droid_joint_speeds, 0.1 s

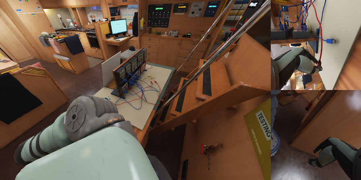R joints -27 31 -25 73 5 2 19, 131 -339 590, 0 0 -100, 99 17 0, 13, tips 13 22 105, 13 57 105, 6 37 62. L joints -57 21 33 124 13 -57 26, 25 621 899, -34 57 -75, -86 -52 0, 1, tips 13 -30 105, 13 -51 106, 6 -37 54. Torso joints 333. Base. Head 62 42. Camera 50 74 1469, 32 66 -68, 88 -47 -4

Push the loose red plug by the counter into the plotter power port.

[0.00, 0.00, 0.00, 0.00, 0.00, 0.00, 0.00, 0.84, 0.000, 0.000, 0.000, 0.000, 0.000, 0.000, 0.000, 0.000, 0.000, 0.22, -0.05, -0.02, 0.16, 0.05, -0.44, 0.09, 1.00, 0.000, 0.000, 0.000, 0.000, 0.000, 0.000, 0.000, 0.000, 0.000, 0.000, 0.000, 0.000, 0.00, 0.00, 0.00]
